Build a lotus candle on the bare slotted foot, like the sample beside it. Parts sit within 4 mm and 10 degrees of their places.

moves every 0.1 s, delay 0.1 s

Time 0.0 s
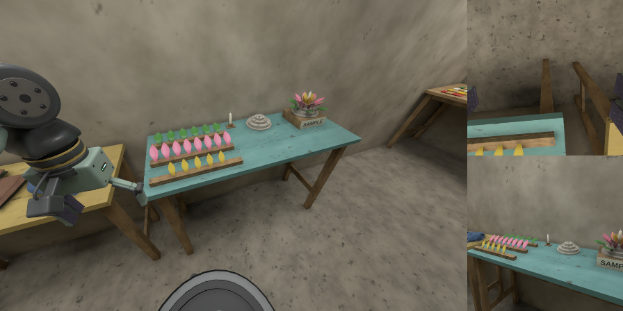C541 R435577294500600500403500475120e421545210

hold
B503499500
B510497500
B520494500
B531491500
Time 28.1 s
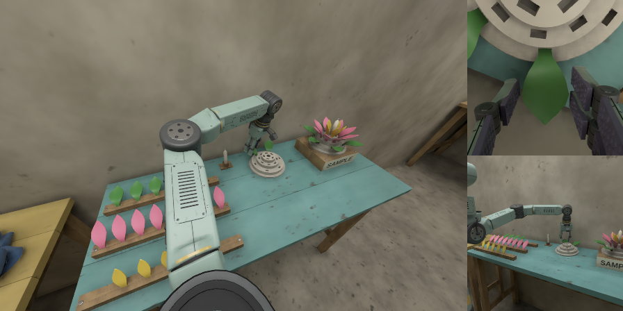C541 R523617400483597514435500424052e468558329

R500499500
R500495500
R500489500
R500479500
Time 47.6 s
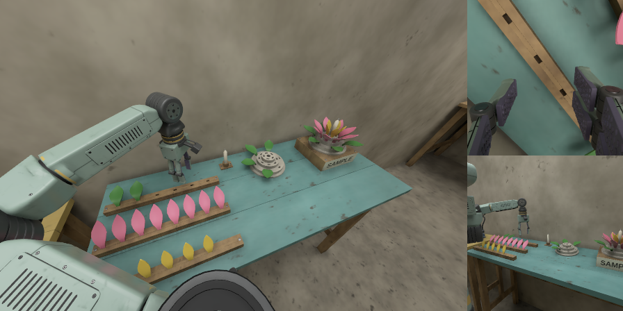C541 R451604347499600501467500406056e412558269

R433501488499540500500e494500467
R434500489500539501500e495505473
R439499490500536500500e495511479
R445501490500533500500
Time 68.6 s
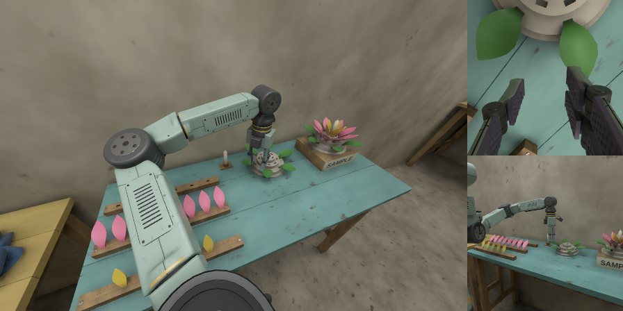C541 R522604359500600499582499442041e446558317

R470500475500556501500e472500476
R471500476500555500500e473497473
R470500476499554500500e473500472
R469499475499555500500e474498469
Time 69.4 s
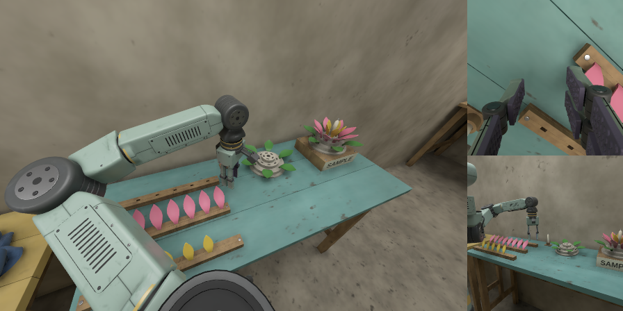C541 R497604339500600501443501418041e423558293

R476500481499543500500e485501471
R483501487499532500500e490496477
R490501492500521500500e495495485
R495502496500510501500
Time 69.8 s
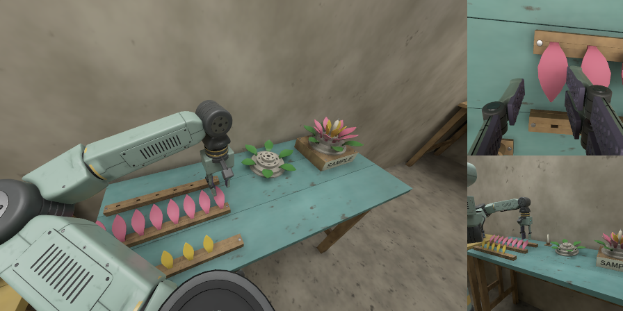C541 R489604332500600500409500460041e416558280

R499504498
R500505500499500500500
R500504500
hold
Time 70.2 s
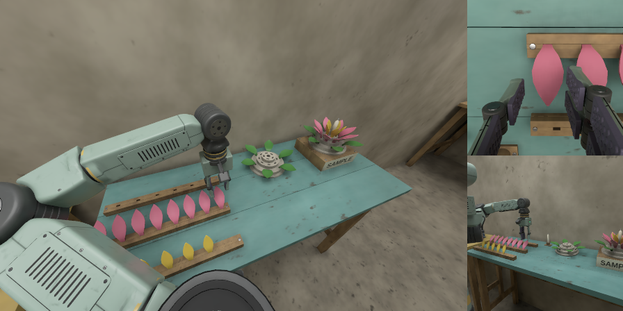C541 R488606331500600500406500465041e416557279

R500501500
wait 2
R498502500
R497504499
R497509499
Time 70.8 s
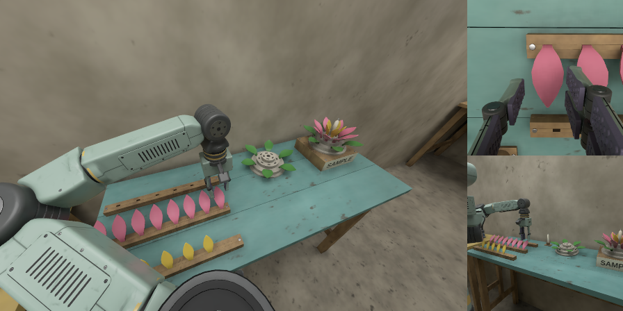C541 R488606331500600500407500464041e415558279

R499513500
R500515500
R501514500
R500511499
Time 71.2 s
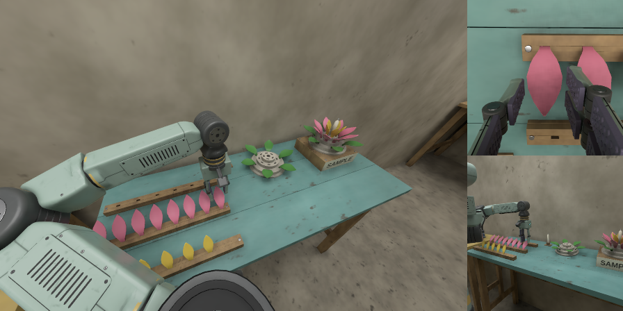C541 R487611331500600500407500464041e415560278

R500507500
hold
R500501500
hold
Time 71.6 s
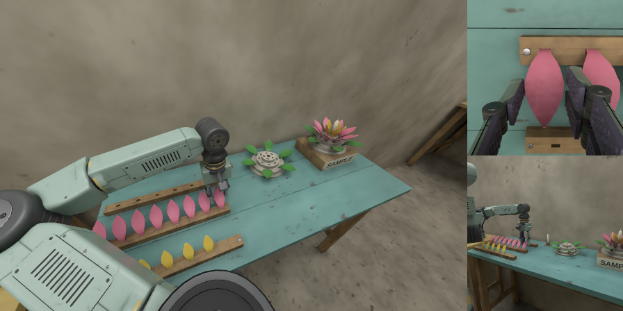C541 R487614331500600500407500464041e414562278

hold
R500500500500500500495
hold
hold
hold
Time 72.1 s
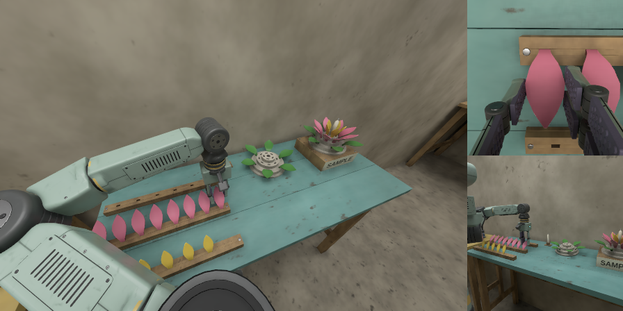C541 R487615331500600500407500464038e414562278

R500498500
R500494500
R500487500
R500479500
R500473500
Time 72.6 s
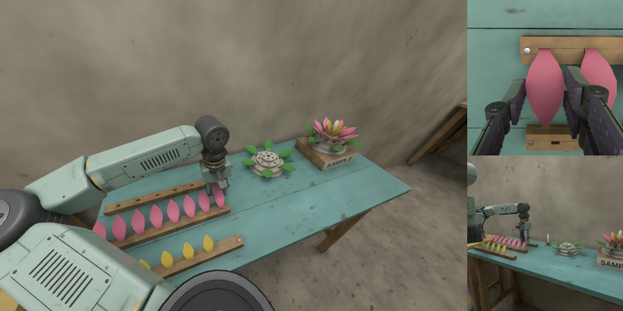C541 R487612331500600500407500464037e415561278

R500471500
R502476503500501500500
R506483508
R513491517500503500500
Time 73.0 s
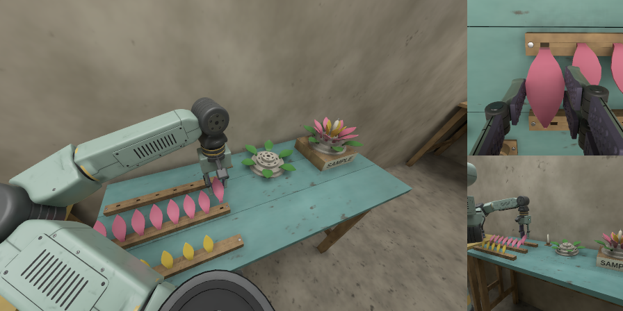C541 R487601331500600500406500465037e416556278

R521496527500505500500
R528500537501506500500
R534501545501507500500
R537500549501508500500
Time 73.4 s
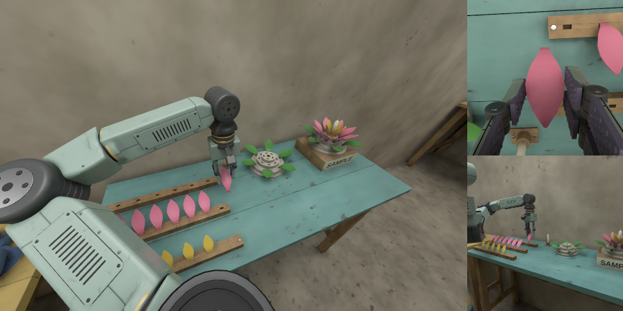C541 R495599342500600500404500470037e423554290

R539500551501509500500
R538500550502509500500
R538501551502508500500
R538501551502508500500
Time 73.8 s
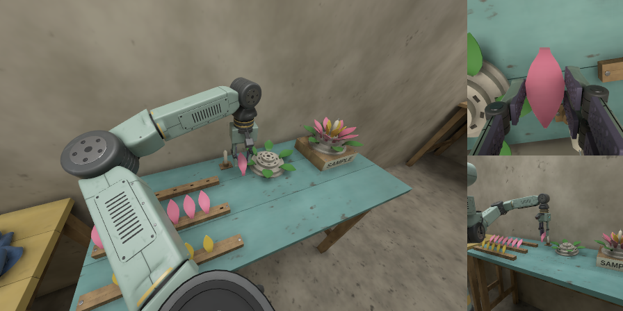C541 R510599362500600500402500482037e438553309

R538501551502508500500
R539500551502509500500
R538500551502509500500
R536501548502508500500
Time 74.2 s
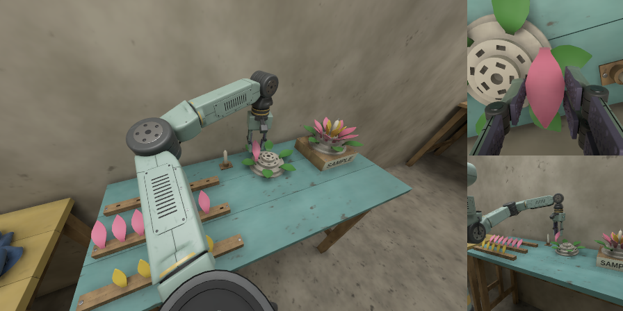C541 R526599382500600501400500494037e459554324

R533501543502507500500
R525500534502505500500
R516500523502504500500
R509502514
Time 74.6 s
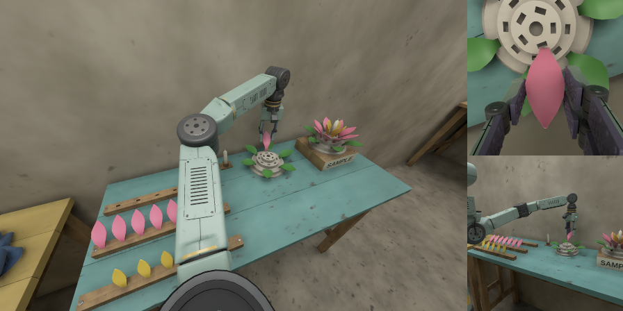C541 R539599399500600501400500504037e481556331

R503505506
R501509502
R499511500
R500511500
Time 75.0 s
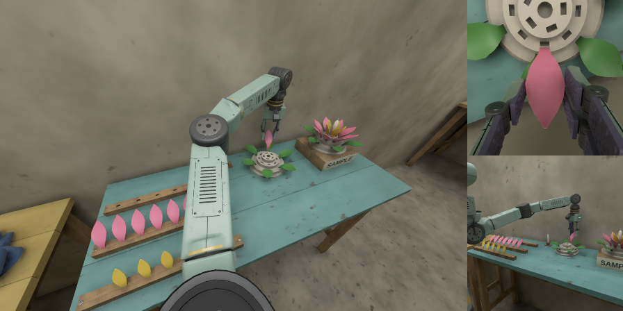C541 R541600403500600503400500505037e486557332

R499508500
R500504500
R500501500
hold
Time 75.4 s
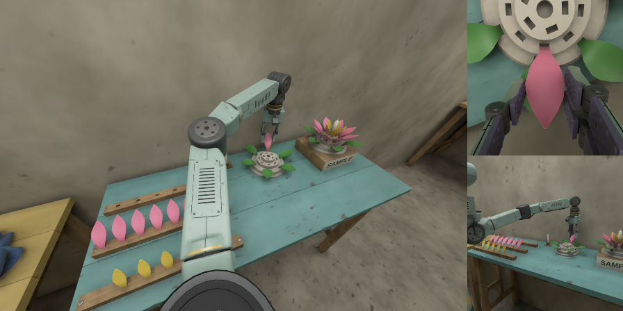C541 R541604403500600503400500505037e485559333

hold
R500502499
R501503499500501501500
R501505499
R500505500500500501500
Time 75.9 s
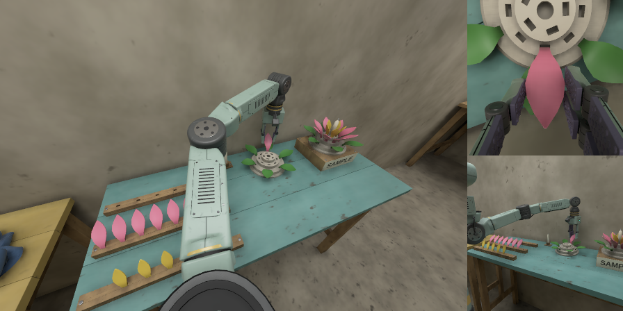C541 R541605403500600503400499506037e484559333

R500506500
R500505500
hold
hold
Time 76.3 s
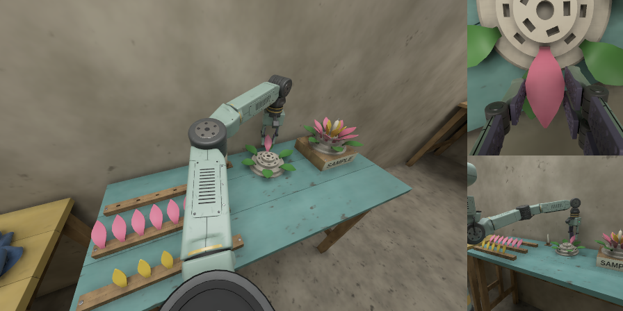C541 R542607403499600503400498506037e484560333

hold
R500503500
R500506499
R500506499
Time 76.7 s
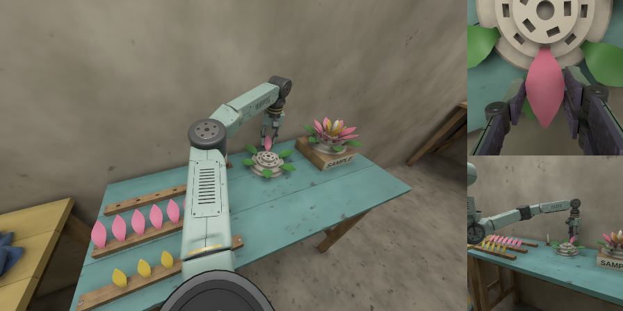C541 R542608403499600503400498506037e484560333

R500504500
R500502500
R500502500500500500503
hold
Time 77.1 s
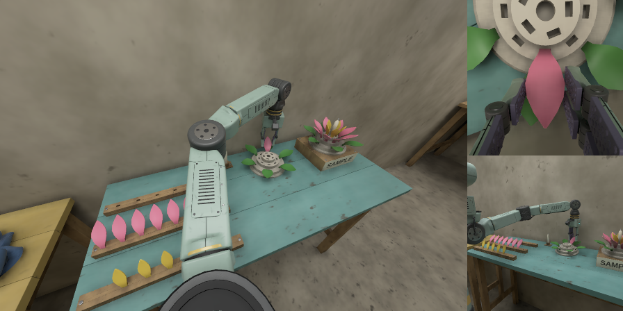C541 R541609402499600503400498506038e484561333

R500500500
R500497500
R500492500
R500486500
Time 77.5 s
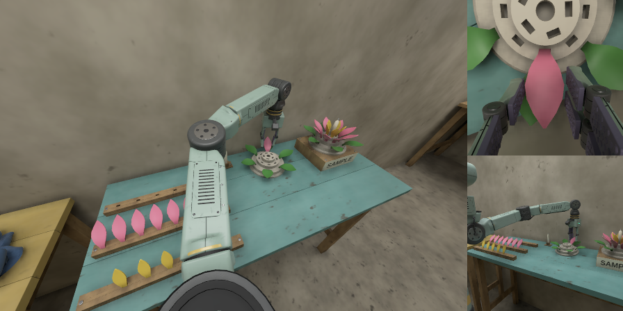C541 R541609402499600503400498506041e484561333

R500483500
R500485500
R499489499
R495495494
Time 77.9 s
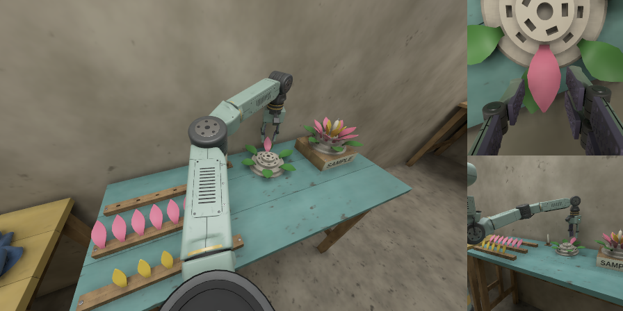C541 R541603402499600503400499506041e485558333

R489498488499498500500
R478500476499496500500
R468500465499494500500
R460500455499493500500
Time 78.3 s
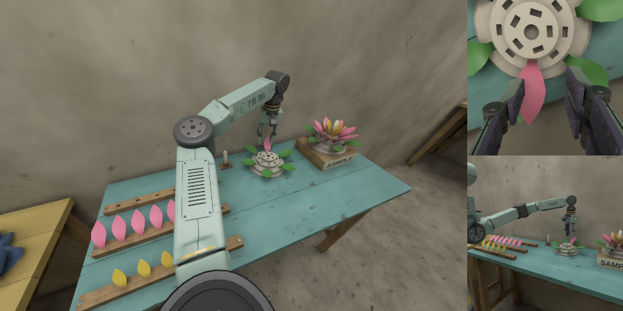C541 R535602395498600503400498502041e477557331

R456499451499492500500
R455500448499492499500
R454500447499491499500
R454500447498491499500
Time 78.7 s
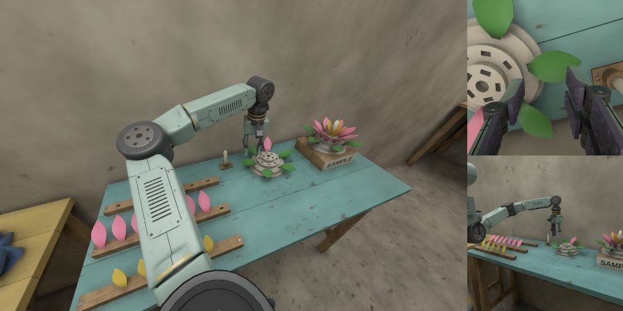C541 R518602375499600503400499491041e452555320

R454499448498492500500
R453500448498492500500
R454500449498492500500
R454500448498491500500
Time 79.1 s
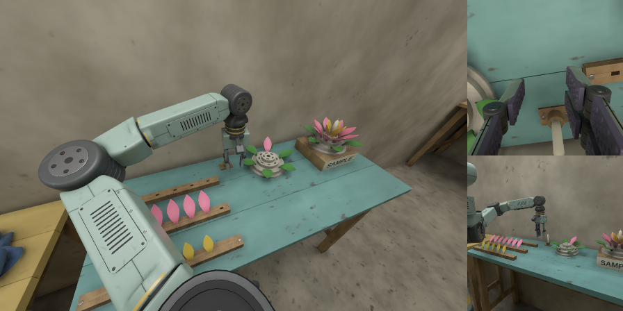C541 R499602354499600502402500479041e430555302

R455500448498491500500
R457500451498492499500e470505440
R462501457498494499500
R472505469499495500500
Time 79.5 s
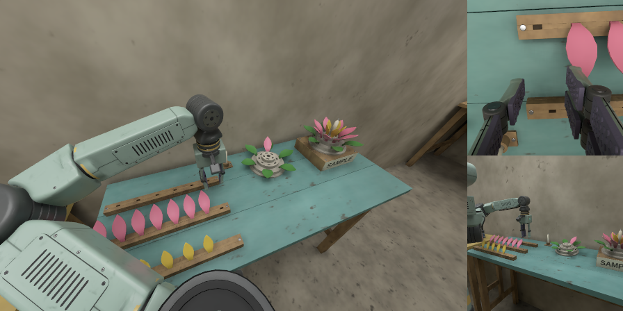C541 R481602334500600501405500468041e416557278

R483510481499497500500
R492517491
R498522497
R499523500
